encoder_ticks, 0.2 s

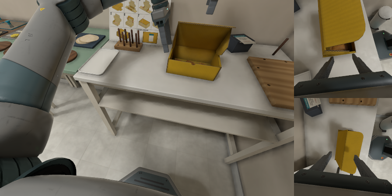R joints 122 4 -105 36 -63 105 -55, 743 -96 287, 7 -1 -100, -100 7 -7, 92. L joints 105 18 -91 64 115 -87 -47, 725 46 120, -3 -31 -95, -100 7 0, 76. Torso joints 548. Base. Camera 131 18 409, 62 14 -77, 23 -97 0
3439,2094,849,2455,1327,3246,1427,92,3241,2256,1007,2774,3351,1060,1512,76,548,0,0,2048

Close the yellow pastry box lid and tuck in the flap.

3439,2095,849,2457,1327,3245,1427,92,3241,2254,1007,2771,3351,1060,1512,76,548,0,0,2048
